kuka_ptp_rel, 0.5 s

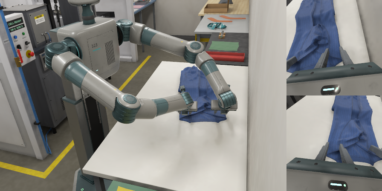R joints 70 4 -100 78 -69 46 -61, 487 232 857, -34 62 -71, 88 48 0, 45. L joints 77 18 -109 54 -104 106 -23, 655 342 856, -34 62 -71, 88 48 0, 45. Torso joints 775. Base. Camera 1105 -888 1687, -55 68 -49, 80 60 -7

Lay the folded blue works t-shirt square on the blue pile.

R: PTP_REL {A1 -0.90, A2 -0.25, A3 -0.04, A4 -1.07, A5 -0.09, A6 -0.01, A7 -1.02}
L: PTP_REL {A1 -0.76, A2 -0.46, A3 -0.18, A4 -1.14, A5 -0.27, A6 -0.75, A7 -0.30}
